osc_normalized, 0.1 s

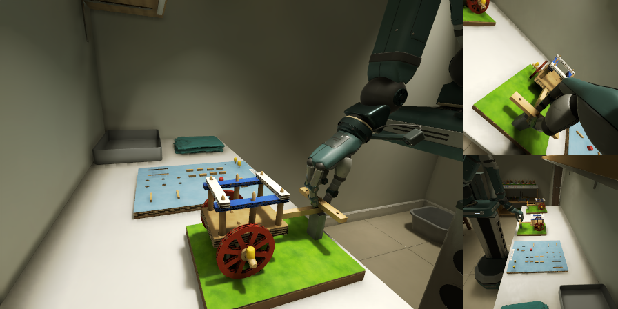R 33 410 109, 1 3 -100, -5 100 3, 6, tips 16 33 124, 16 61 125, 7 46 63. Base. Camera -305 714 326, 90 -30 -30, -30 -95 5

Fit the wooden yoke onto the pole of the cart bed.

[0.000, 0.000, 0.000, 0.000, 0.000, 0.000, 0.78, 0.000, -0.008, 0.000, 0.000, 0.006, 0.001, 0.000, 0.000, 0.000, 0.000, 0.000, 0.000]
